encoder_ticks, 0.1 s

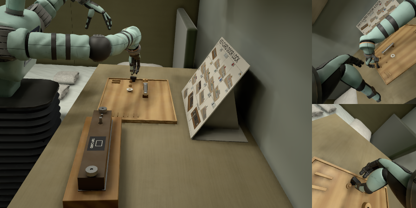R joints 100 19 -73 69 -116 70 168, 547 135 875, -6 -12 -99, 44 89 -14, 23, tips 13 22 104, 20 57 105, 5 57 105. L joints 138 78 -82 139 126 -101 123, 384 133 1084, 0 0 -100, -100 0 0, 81, tips 13 10 103, 18 -89 104, 3 -90 105. Torso joints 168. Base. Camera 474 -1218 1327, 13 90 -41, 99 -12 5
3181,2259,1215,2832,726,2845,3963,23,13,22,104,20,57,105,5,57,105,3621,2936,1117,3634,3487,896,3449,81,13,10,103,18,-89,104,3,-90,105,168,0,0,2048

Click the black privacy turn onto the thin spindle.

3173,2255,1207,2832,717,2841,3967,23,13,21,104,20,57,105,5,57,105,3621,2936,1117,3634,3487,896,3449,81,13,10,103,18,-89,104,3,-90,105,168,0,0,2048
